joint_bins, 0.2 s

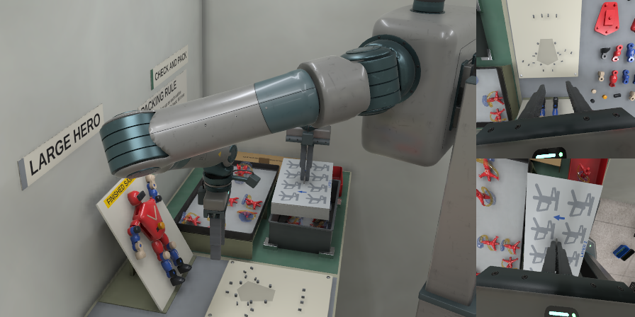R joints 33 43 -58 130 -129 104 136, 405 -209 158, 1 -1 -100, -92 -40 0, 3. L joints 75 54 -114 131 -122 70 113, 394 259 152, 0 0 -100, -47 88 0, 54. Torso joints 911. Base. Camera -278 1175 907, 51 -75 -41, -82 -57 2

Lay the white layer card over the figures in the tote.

127 127 126 131 126 129 133 1 128 128 128 128 128 128 128 108 128 128 128 128
